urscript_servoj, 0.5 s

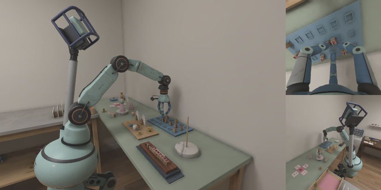R joints 4 26 79 0 64 -46, 542 -36 84, -1 -1 -100, 75 67 -1, 28, tips 0 -22 146, 19 11 147, -19 11 146. Torso joints 135. Base. Camera -83 -887 458, 46 86 -22, 88 -47 -2
servoj([0.0639, 0.4460, 1.3849, 0.0075, 1.1197, -0.7956])
rq_move(206)
set_thumb([0.000, -0.022, 0.146])
set_index([0.019, 0.011, 0.147])
set_middle([-0.019, 0.011, 0.146])
set_torso([0.135])
set_base([0.000, 0.000, 0.0000])

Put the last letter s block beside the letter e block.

servoj([0.0620, 0.4573, 1.4110, 0.0088, 1.0786, -0.7950])
rq_move(205)
